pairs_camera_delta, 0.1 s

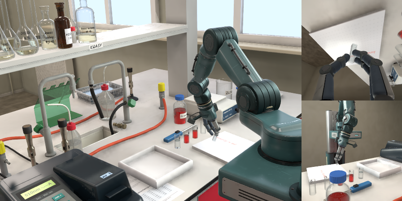R 258 128 1403, 35 83 43, -41 -28 87, 6, tips 0 -11 122, 10 8 122, -10 11 124. Camera 688, -5 -94 -33

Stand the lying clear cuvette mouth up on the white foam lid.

position x=+33 y=+3 z=+20 rotation rx=-2.3 ry=-0.7 rz=-12.7 grip=-6 thumb thumb_x=+0 thumb_y=+4 thumb_z=-1 index index_x=+0 index_y=-1 index_z=+0 middle middle_x=+0 middle_y=-5 middle_z=-2
